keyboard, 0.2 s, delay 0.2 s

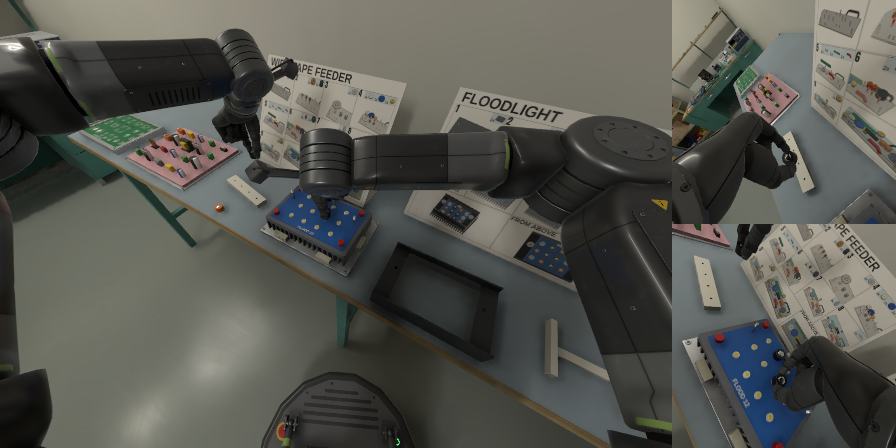R -28 369 346, 0 100 0, 2 0 100, 8, tips 15 30 124, 16 61 126, 7 44 64, -10 42 56, -22 41 51. L -209 307 490, 0 100 0, 73 1 -68, 9, tips 15 -28 124, 16 -59 126, 6 -45 62, -10 -43 56, -22 -42 51. Base. Head 4 42. Camera 450, -1 77 63, 100 1 0

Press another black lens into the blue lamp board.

R> a1 f5 w1 x8 thumb 1 8 -5 index 2 -8 -6 ring 0 1 -1 L> x9
